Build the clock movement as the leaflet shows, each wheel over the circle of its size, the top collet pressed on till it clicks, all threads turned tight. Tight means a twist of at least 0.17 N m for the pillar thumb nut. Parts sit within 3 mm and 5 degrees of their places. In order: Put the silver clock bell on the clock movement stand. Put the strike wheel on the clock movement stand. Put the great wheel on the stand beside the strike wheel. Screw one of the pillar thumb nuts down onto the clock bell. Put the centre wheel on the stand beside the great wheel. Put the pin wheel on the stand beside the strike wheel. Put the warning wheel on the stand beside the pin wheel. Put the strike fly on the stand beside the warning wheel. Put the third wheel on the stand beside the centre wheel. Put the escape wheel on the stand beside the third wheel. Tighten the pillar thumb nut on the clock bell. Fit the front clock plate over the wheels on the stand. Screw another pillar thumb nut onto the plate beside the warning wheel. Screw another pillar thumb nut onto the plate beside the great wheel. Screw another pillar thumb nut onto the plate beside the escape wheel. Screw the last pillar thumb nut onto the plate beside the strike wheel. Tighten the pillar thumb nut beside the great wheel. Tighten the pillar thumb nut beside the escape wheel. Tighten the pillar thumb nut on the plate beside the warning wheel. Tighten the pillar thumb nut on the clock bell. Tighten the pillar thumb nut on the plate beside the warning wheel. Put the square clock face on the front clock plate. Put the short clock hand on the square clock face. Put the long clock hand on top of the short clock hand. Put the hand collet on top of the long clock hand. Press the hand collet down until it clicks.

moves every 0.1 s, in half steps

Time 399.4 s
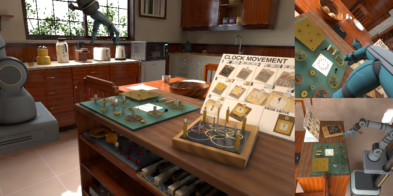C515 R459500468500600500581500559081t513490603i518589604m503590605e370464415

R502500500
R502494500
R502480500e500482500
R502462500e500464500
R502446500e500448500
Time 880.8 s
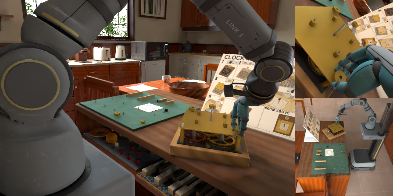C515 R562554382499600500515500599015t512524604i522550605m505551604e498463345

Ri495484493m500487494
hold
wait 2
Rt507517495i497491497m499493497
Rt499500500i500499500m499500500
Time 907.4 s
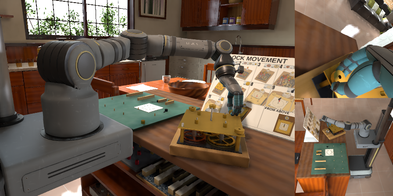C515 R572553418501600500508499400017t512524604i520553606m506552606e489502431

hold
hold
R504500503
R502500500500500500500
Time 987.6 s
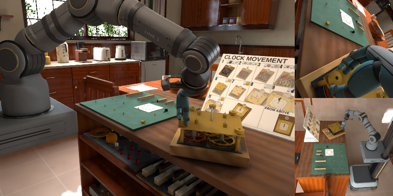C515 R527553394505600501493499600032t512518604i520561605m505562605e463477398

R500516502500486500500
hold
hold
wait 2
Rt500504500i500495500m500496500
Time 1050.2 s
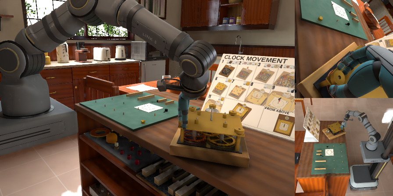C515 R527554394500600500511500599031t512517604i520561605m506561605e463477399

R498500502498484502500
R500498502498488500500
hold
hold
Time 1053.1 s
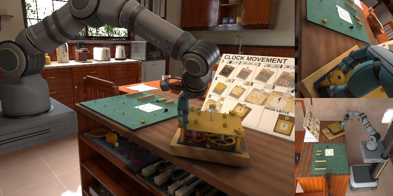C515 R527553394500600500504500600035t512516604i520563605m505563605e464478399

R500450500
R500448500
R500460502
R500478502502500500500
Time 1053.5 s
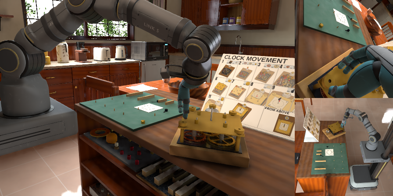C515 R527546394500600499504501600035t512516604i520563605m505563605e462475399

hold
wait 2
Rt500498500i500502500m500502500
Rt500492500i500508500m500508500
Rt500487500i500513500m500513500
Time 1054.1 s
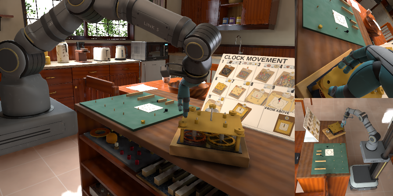C515 R527546394500600500504500600039t512514604i520565605m505565605e462475399

Rt500483500i500517500m500517500
Rt500481499i500515500m500518500
Rt500485499i500514499m500515500
hold
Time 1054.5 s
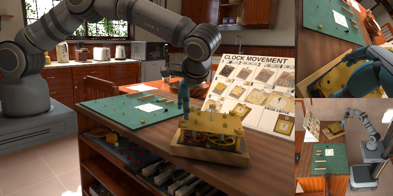C515 R527546394500600500504500600080t512493604i520585605m505586605e462475399

Rm500504500
hold
R500500500500498502500t500502501i500498501m500497500
R500500500500492502500t500507501i500492501m500491500
R500500500500484500500t500513501i500488501m500488500
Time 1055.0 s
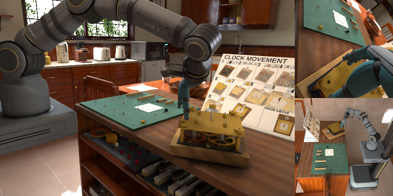C515 R527546394500600500503500600081t512491604i520586605m505587605e462475399

R502504502500478500500i500488500m500488500
R500508502500476500500t501509501i500489500m500488500
Rt501505499i500489500m500488500
R500504500500490500500t500503498i500488500m500488500
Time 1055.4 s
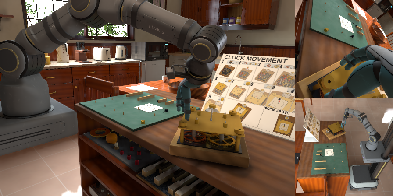C515 R527547394500600500491500600055t513504606i520571606m505571605e464478398

Rt500506499i500490500m500493500
Rt500510500i500495500m500495500
Rt500502500i500499500m500499500
Rt500508499i500495499m500494499
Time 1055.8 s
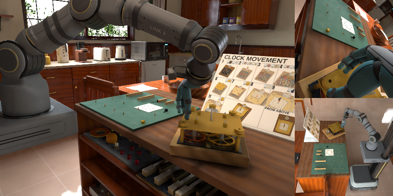C515 R527547394499600500489500599039t513512605i520562606m505564605e464479398

Rt500501500i500499500m500498500
Rt500505500
Rt500507500i500498500m500497500
Rt501518496i499492498m500492497
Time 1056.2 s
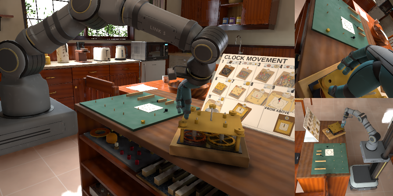C515 R527547394499600500489500599030t513517604i520560605m505560605e464479398

Rt500503500i500499500m500499500
Rt500497500i500503500m500503500
R500506502m500506502
R500518502
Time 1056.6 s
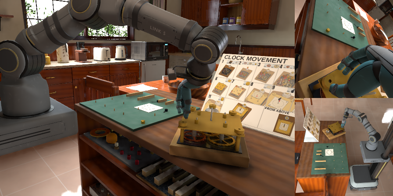C515 R527547394500600500489500599030t513518604i520561605m505561605e464479398

R500528502
R500532502
R500530500
R500528500
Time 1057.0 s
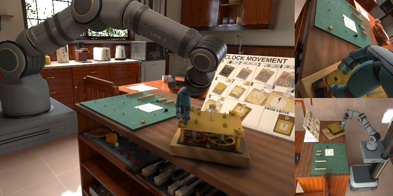C515 R527552394499600500489500599032t513517604i520561605m505562606e465480398

R500522500
hold
hold
hold
hold
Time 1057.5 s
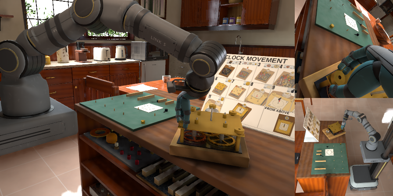C515 R527554394499600500489500599032t513517604i520561605m505562606e465482398

R500500502498508500500
R502500502498516500500
R502500502498522500500
R502500500500524500500
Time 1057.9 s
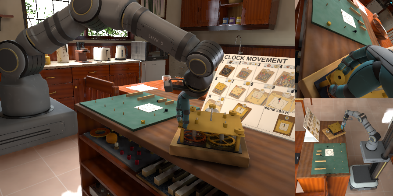C515 R527554394500600500497500600032t513517604i520561605m505562605e465480398

R500500500500518500500
R500500500
hold
Rm501500499
hold
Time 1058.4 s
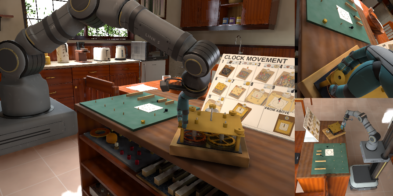C515 R527554394500600500504500600032t513517604i520561605m506562605e464478399

hold
Rt500504500i500496500m500496500
hold
Ri500496500
Rt500503500i500496500m499496500
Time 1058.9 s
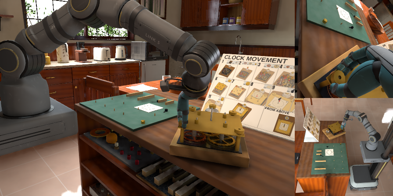C515 R527554394500600500504500600025t513520604i520557605m506558605e464478399

Rt500498500i500496500m499496500
Ri500496500m500496500
Ri500496500m500496500
Ri500496500m500496500
Ri500501500m500496500
Ri500501500m500496500
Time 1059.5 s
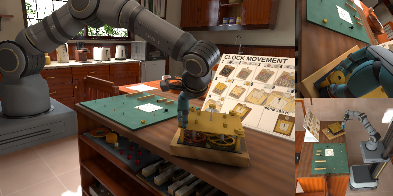C515 R527554394500600500504500600021t513518604i520553605m505551605e464478399

Rm500496500
Rt500507499i499496499m500498499
Rt501513497i499493498m500496497
R500500500t501509499i499497499m500500499
Rt500501500i500505500m500507500
Rt500495501i500509501m500511501
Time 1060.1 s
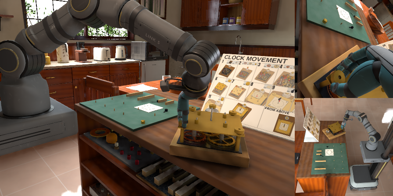C515 R527554394500600500504500600021t513521604i520555605m505554605e464478399

Rt500494500i500510500m500511500
Rt500494500m500507500
Rt500497500m500503500
Ri500501500
hold
Ri500499500
Rt500501500
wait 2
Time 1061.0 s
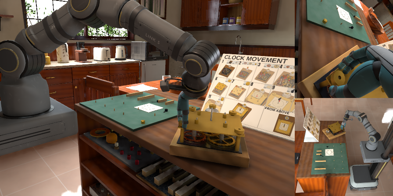C515 R527554394500600500504500600034t513516604i520563605m505563605e464478399

R500482502
R500466502500500498500
R500450500
R500448500
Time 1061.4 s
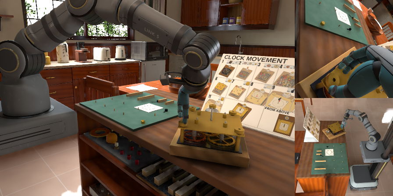C515 R527549394501600500504500600034t513516604i520563605m506563605e462476399

R500462500
hold
hold
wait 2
Rt500494500i500506500m500506500
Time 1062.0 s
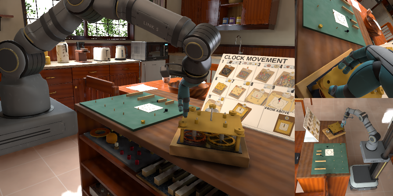C515 R527546394501600500504500600034t513516604i520563605m506563605e461475399

Rt500489500i500511500m500511500
Rt500484500i500516500m500516500
Rt500482500i500518500m500518500
Rt500482499i500515500m500517500
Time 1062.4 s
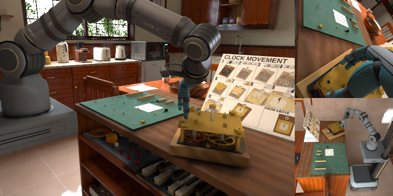C515 R527546394501600500504500600064t513502605i520578606m506578605e461475399

hold
Ri500505499
hold
hold
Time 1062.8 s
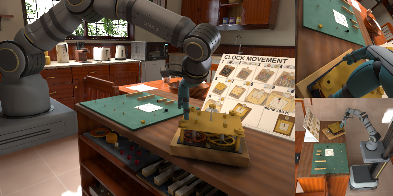C515 R527546394501600500504500600081t513490603i520588605m506589605e461475399

R500498500500492502500t500509501i500494501m500495500
R500498500500484502500t500515501i500487501m500489500
R500502500500478502500t500515501i500487501m500488500
R500508502500478500500t500512500i500489500m500488500
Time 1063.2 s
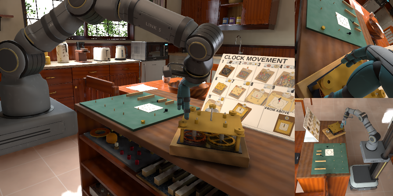C515 R527546394500600500497500600064t513502605i520577606m506580605e462476399

R500508502500484500500t500512500i500490500m500488500
Rt500512500i500490500m500488500
R500502500500496500500t500506500i500490500m500488500
Rt500504500i500495500m500495500
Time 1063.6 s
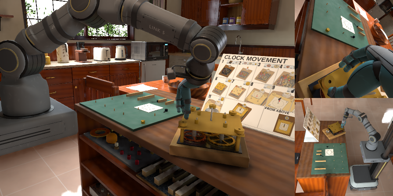C515 R527547394500600500490500600039t513514605i520566606m506566605e464478398

Rt500499500i500499500m500499500
Rt501509499i500496499m500497499
Rt500501500i500498500m500498500
Rt500506499i500495499m500496499
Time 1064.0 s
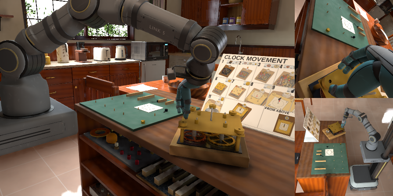C515 R527547394500600500490500599031t513519604i520562605m506562605e464478398

Rt500498500i501500500m500499500
Rt500499500
Ri500502500
hold
R502504500
R502516500
R500526500
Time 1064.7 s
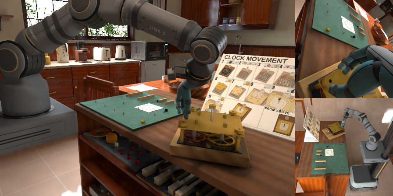C515 R527547394500600500490500599032t513518604i520562605m506561605e464479398

R500530500
R500530502
R500528502
R500524502
